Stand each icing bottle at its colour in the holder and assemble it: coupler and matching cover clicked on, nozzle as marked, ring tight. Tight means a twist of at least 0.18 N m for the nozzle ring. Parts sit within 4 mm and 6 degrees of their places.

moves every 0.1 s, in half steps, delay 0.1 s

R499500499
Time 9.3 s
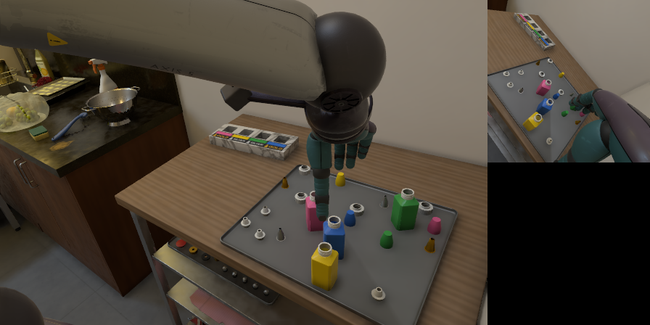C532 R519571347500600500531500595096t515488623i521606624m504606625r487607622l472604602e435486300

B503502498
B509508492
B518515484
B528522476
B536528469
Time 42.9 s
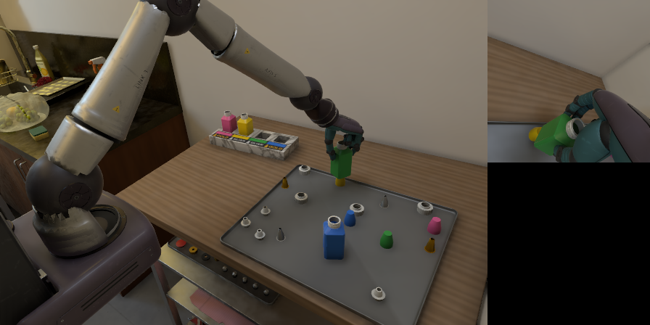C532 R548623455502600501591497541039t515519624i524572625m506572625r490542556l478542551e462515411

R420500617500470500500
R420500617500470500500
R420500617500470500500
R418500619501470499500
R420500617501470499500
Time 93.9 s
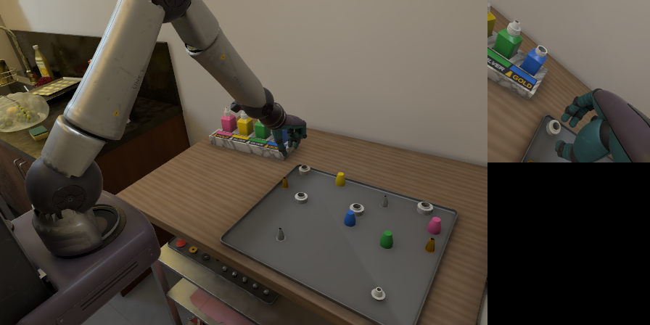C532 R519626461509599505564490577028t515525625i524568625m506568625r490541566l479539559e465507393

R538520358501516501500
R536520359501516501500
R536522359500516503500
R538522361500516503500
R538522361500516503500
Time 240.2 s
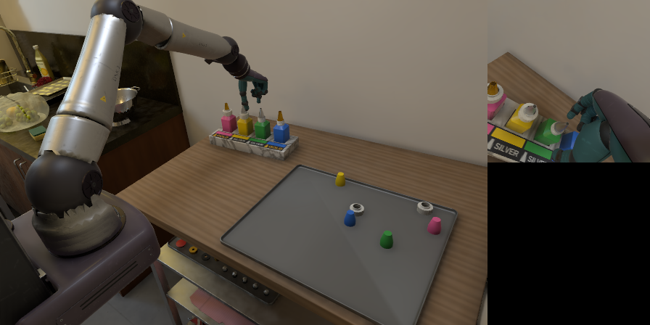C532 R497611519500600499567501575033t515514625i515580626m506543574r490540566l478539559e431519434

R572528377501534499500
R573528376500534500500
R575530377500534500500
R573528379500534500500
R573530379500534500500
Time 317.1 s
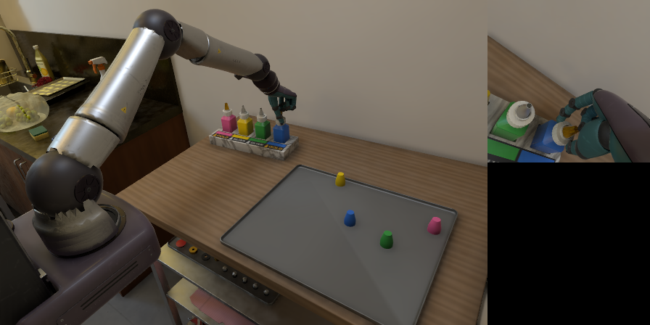C532 R516624517501600497567502574008t500530625i530561626m507545569r490542562l479541555e449531435

Rt512507498i492491496
Rt513508498i492491496
Rt513510497i492490496
Rt513511497i493489496
Rt511513497i494488496
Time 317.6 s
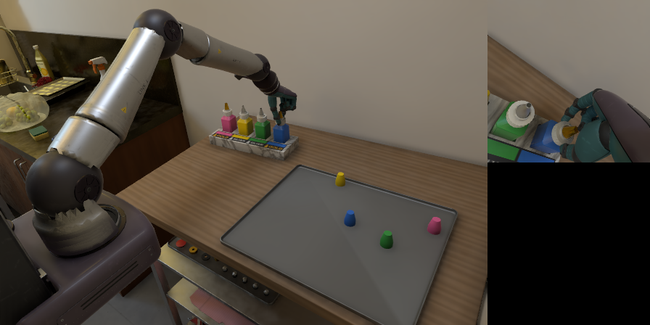C532 R517624517501600497567502574017t510524625i520566626m507545569r490542562l479541555e449531435

Rt509514497
Rt502499500i497502500
Rt501496499i499505500
R500498497t499496500i501504500
Rt494498500i507502500
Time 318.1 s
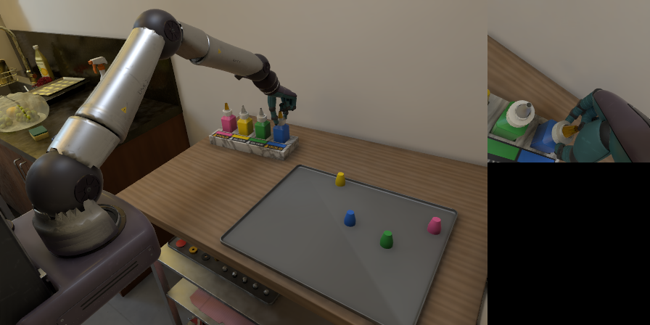C532 R516624517501600497567502574023t515520624i515571625m507545569r490542562l479541555e449531435

Rt486502500i513497500
R500500497t482508500i516493500
Rt486510500i512491500
Rt496510500i505491499
Rt506512499i497489498
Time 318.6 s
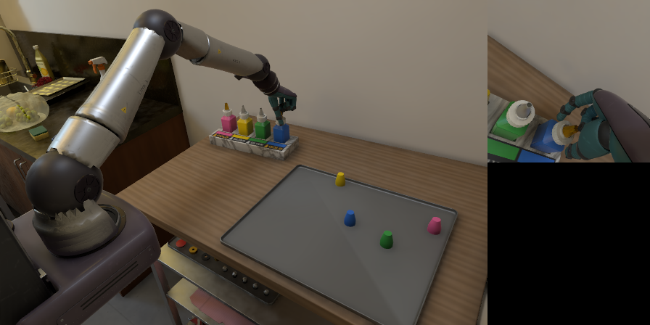C532 R516624517501600497567502574011t496528625i533563625m507545569r490542562l479541555e449531435

Rt510513499i492487497
Rt511507500i492490497
Rt511506500
Rt512506499i493491496
Rt512508498i493491496
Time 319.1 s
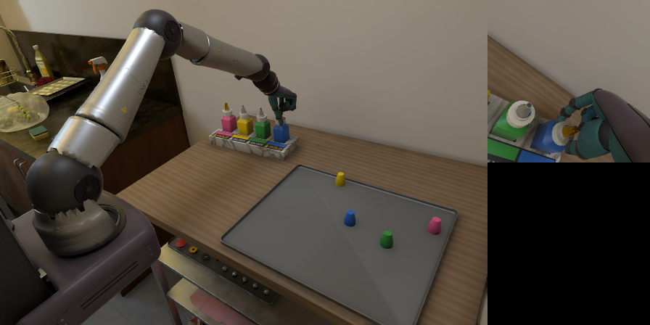C532 R516624517501600497567502574010t501529625i529562626m507545569r490542562l479541555e449531435

Rt512509498i492491496
Rt513509497i492490496
Rt512511497i492490496
Rt512512497i494489496
Ri496488497
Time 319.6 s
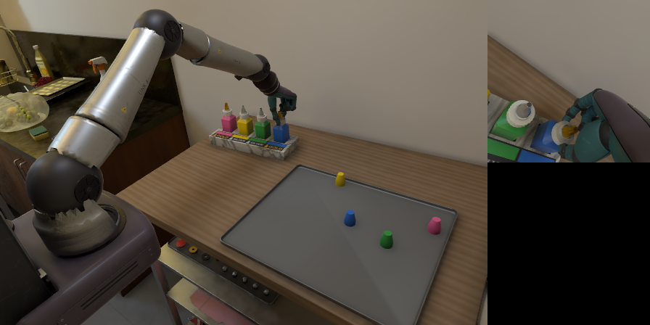C532 R516624517501600497567502574017t512524625i518567625m507545569r490542562l479541555e449531435

Rt503500500i496501500
Rt501497500i498503500
Rt500495499i499504499
Rt496497499i504502499
Rt489500500i511499500
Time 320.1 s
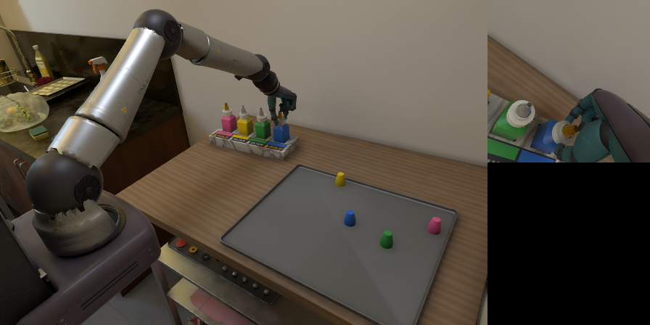C532 R516624517501600497567502574023t514520624i516571625m507545569r490542562l479541555e449531435

Rt484506500i516495500
Rt484509500i515492500
Rt492510500i508491500
Rt501511500i499490499
Rt509513499i493487497
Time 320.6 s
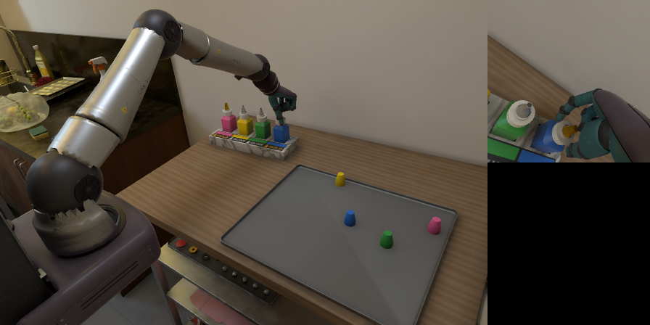C532 R516624517501600497567502574008t497530625i533561625m507545569r490542562l479541555e449531435

Rt510512499i492487497
Rt511507500i493490497
Rt512506500i493491497
Rt512506499i492491496
Rt513507498i492491496
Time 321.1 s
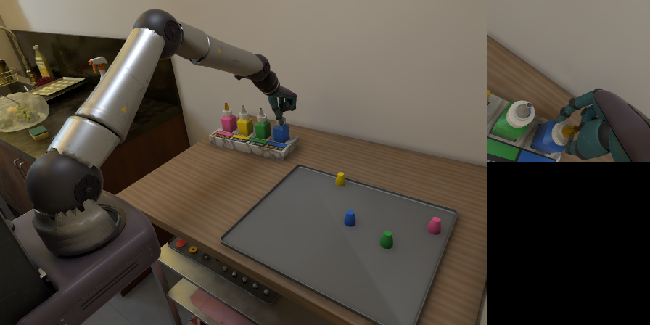C532 R516624517501600497567502574010t501529625i529563626m507545569r490542562l479541555e449531435

Rt513509498i491491496
Rt513510497i492490496
Rt512512497i493489496
Rt511513496i495488496
hold
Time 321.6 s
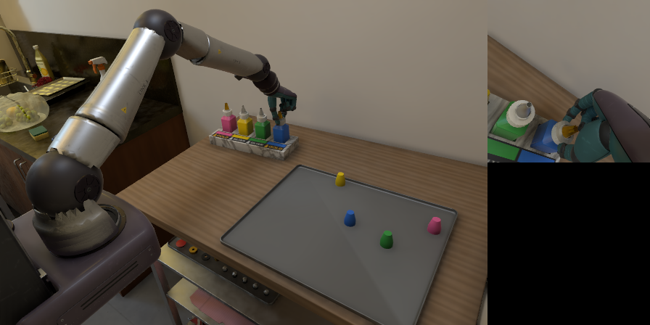C532 R516624517501600497567502574017t513524625i517567626m507545569r490542562l479541555e449531435

Rt502498500i498502500
Rt500495500i499505500
R500498497t497496500i501504500
Rt491498500i507501500
Rt485503500i514496500
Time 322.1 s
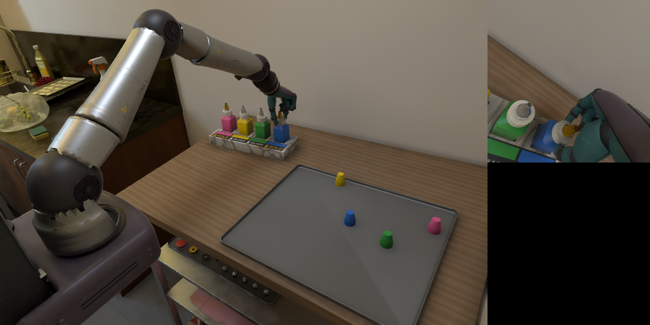C532 R516624517501600497567502574024t512519625i517571626m507545569r490542562l479541555e449531435

Rt483508500i517492500
Rt488510500i511491500
Rt498511500i503491499
Rt507513499i495489497
Rt510513499i492487496
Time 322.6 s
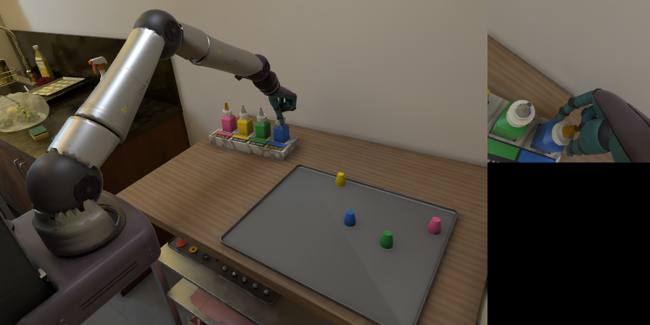C532 R516624517501600497567502574007t497531625i533561625m507545569r490542562l479541555e449531435

Rt511507500i493490497
Rt511506500i493490497
Rt512506499i493490496
Rt512507498i492491496
Rt512508498i491491496
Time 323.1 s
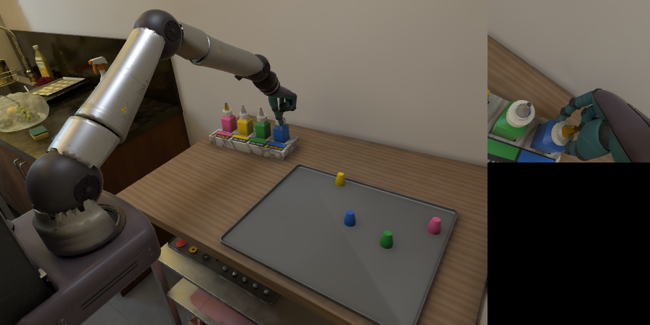C532 R517624517501600497567502574011t502528625i529563625m507545569r490542562l479541555e449531435

Rt512509497i491490496
Rt512511497i492489496
Rt511512497
Rt509513497i496488497
Rt503500500i498502500
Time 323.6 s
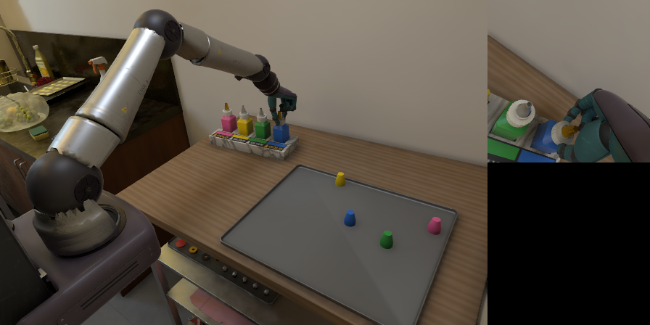C532 R517624517501600497567502574018t513523625i517566625m507545569r490542562l479541555e449531435

Rt501497500i499505500
Rt500496500
R500498497t496497500i505502500
Rt488501500i511498500
Rt484506500i516494500
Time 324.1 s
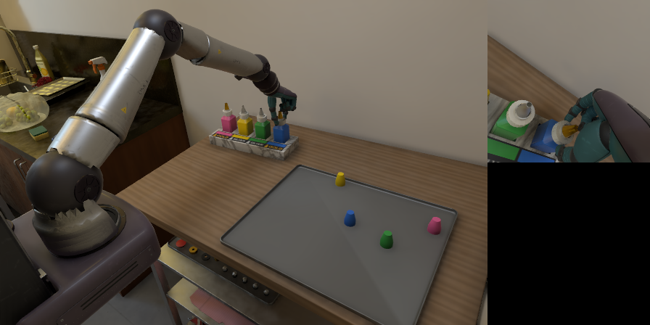C532 R516624517501600497567502574023t509520625i521571626m507545569r490542562l479541555e449531435

Rt486509500i513492500
Rt494510499i505491499
Rt504512499i497489498
Rt510513499i493487497
Rt512508500i493489497
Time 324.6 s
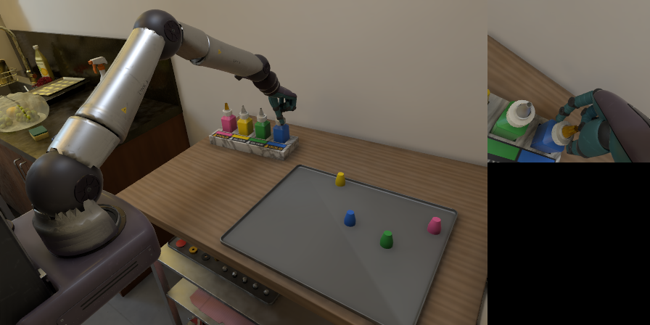C532 R516624517501600497567502574007t498531624i532561625m507545569r490542562l479541555e449531435

hold
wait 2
Rt510508500i494490497
Ri493490496
Rt510508499
Rt510508499i494490496
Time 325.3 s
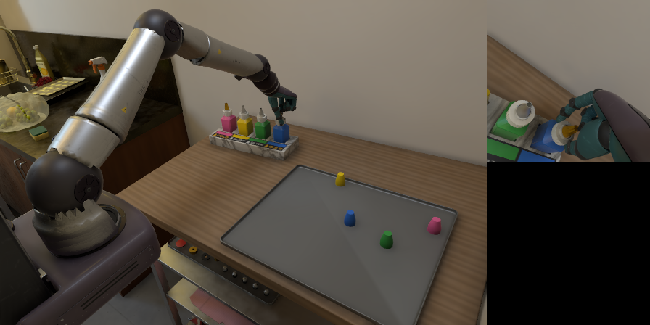C532 R516624517501600497567502574009t500530625i530562626m507545569r490542562l479541555e449531435

hold
Rt507511498i495488496
Rt503506500i497493498
Rt499499500i501500499
Rt497496500i502503500
Rt500494500i499504500
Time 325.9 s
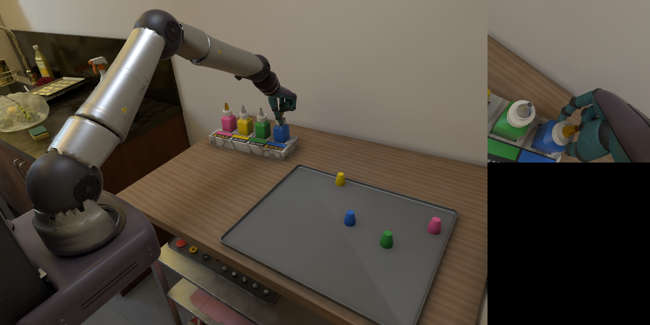C532 R516624517501600497567502574012t499528624i530564625m507545569r490542562l479541555e449531435

Rt506493500i493506500
Rt513493500i488506500
Rt514495500i487504500
Rt498501500i501500500
Rt502501500i497502500m500499504r500500502l500500501
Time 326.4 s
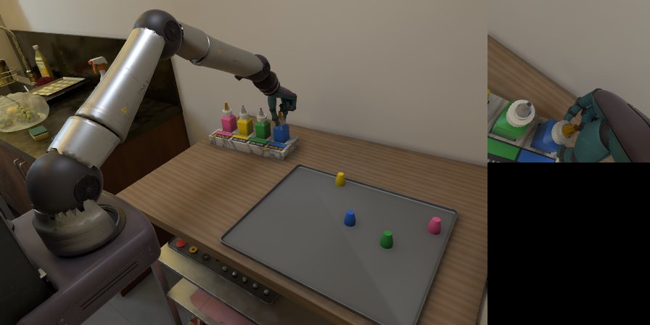C532 R517624517501600497567502574024t511520625i518571625m507545569r490542562l479541555e449531435

Rt504501500i497502500l500500503
Ri496502500m499499505l500500502
Rt504498500i497502500r500500502l500500502
Rt501496500i499503500m500499502r500499501l500499501
R500496497
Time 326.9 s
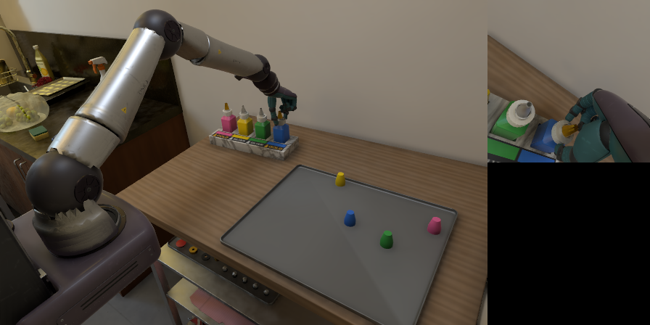C532 R516624517501600497567502574025t515519625i515574626m506544575r490542565l478540558e449531435

Rr500499501l500499501
R500494497
R492480503500498500500r500499501
R478462512501496501500
R455442526504490501500
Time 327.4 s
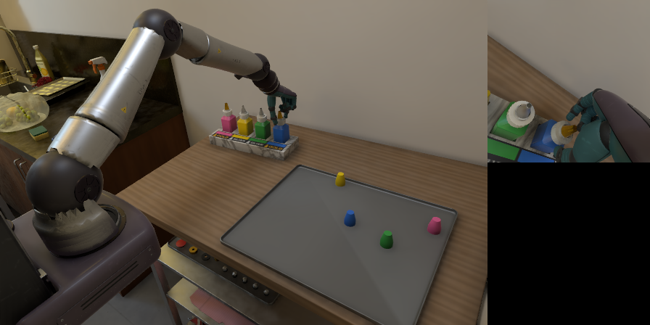C532 R515622517501600497567502575027t515517625i515576626m506543575r490540566l478539559e449530435

R435432538504486501500m500500499
R426430545504486501500
R421430546504486501500
R440446536504490501500
R462466522
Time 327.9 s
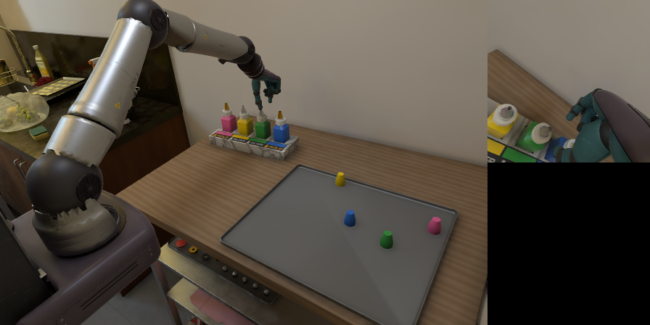C532 R502609526500600500560500580027t515517625i515576626m506543574r490540566l478539559e442524433

hold
hold
hold
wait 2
Rt500499500i500503500m500500501
Rt500491501i502511501m499502515
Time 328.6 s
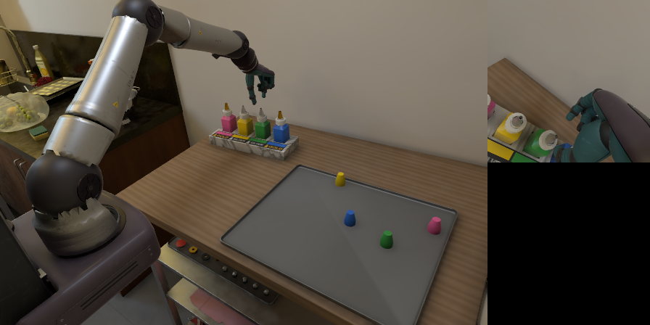C532 R500607528500600500559500581028t515517625i515577626m506543574r490540566l478539559e441523433

Rt500481501i504520501m498517537
Rt500475499i507524499m499549547
Rt501479497i506516498m501558533
Ri505510498m502541513
Ri502504499m501521501
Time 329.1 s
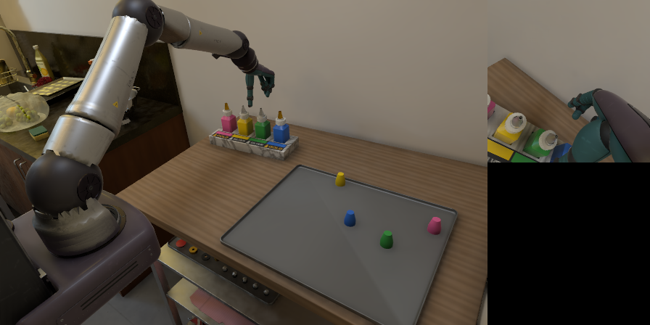C532 R500607527500600500559500581096t515489623i523603625m506598625r490540566l478539559e442523433

Rm500508500
Rm500505500
hold
Rt500505501i500498501m500498500
R492494503500492500500t499517502i500488501m500488500
R478490512500484500500
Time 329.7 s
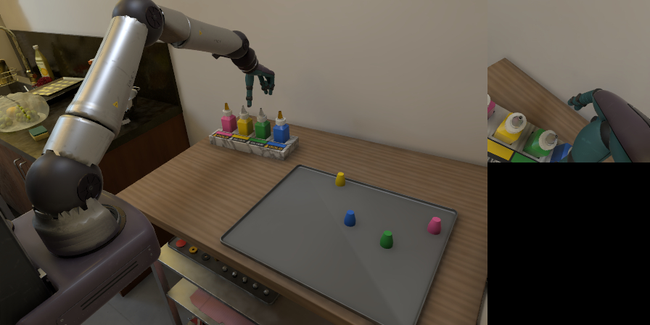C532 R500607528500600500558500581093t515494624i524601626m506602626r490540566l478539559e442523433

R465492519500472500500t500513500i500488500m500489500
R456498525501462501500t500509500i500490500m500488500
R455504526503456500500t500505500i500491500m500489500
R454508528503454500500t500504500i500496500m500495500
R454508528503452500500t500501500i500501500
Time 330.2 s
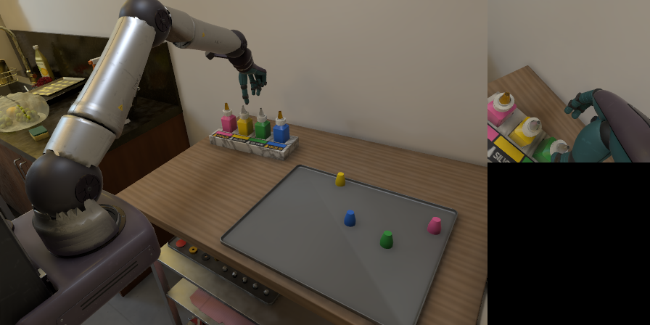C532 R491607533500600501536499593061t515509625i524585626m506584626r490540566l478539559e447524432

R451508528503452500500t500506500i500499500m500499500r500500499l501500500
R451510528503452500500t500500499i500499500m500499500r499500500
R452508529503452500500t500505500i500496500m500496500r500500499
R452510529503452500500t500498500i500499500m500499500r500500501
R454510528503452500500i500499500
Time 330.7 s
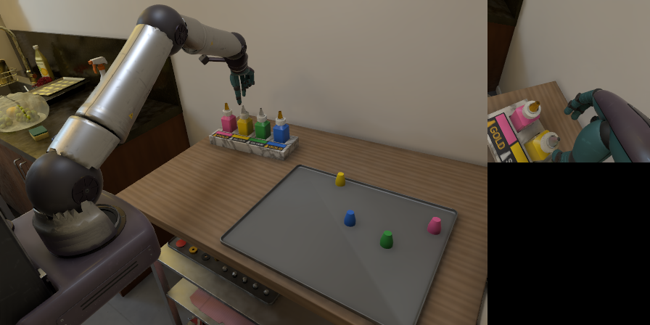C532 R482610539500600502503498600055t515513624i524583626m506582626r490540565l479539559e454530432

R454512528503452500500
R452512526501452501500
R451510528503456503500
R451510528503462503500
R462508522503472500500
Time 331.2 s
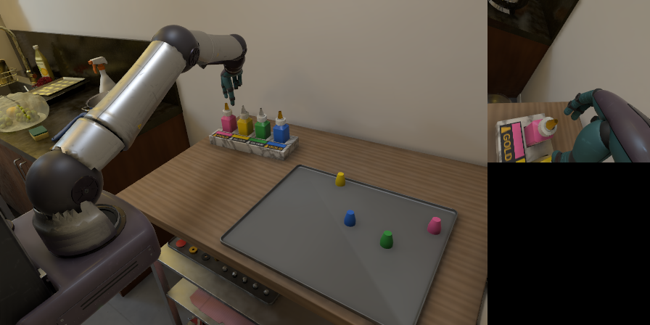C532 R472612546499600503472497596057t515511624i524583626m506583626r490540566l479539559e457542436

hold
hold
hold
R499498496
hold
hold
